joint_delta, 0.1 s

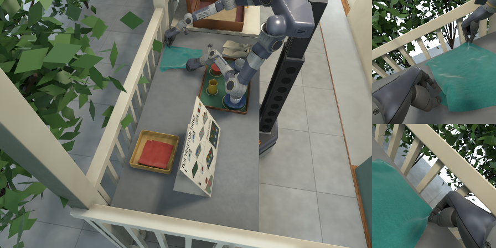R joints 27 63 -91 38 89 -21 -19, 714 -189 27, 18 7 -98, 91 36 19, 0, tips 14 40 126, 16 52 126, 6 44 67, -10 41 60, -21 40 54. L joints 37 36 -100 88 -12 -57 90, 513 23 19, 23 -23 -94, -97 -15 -20, 11, tips 16 -28 124, 15 -66 125, 6 -43 74, -10 -40 66, -22 -39 60. Torso joints 632. Base. Camera 313 1353 1270, 10 -56 -82, -98 -17 0

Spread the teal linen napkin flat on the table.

R499500500499500500500500t501510497i501492498m500500500r500500499l500500500 L539495473517494504494502t498502501i500500500m500500500r500500500l500500500 B500500500
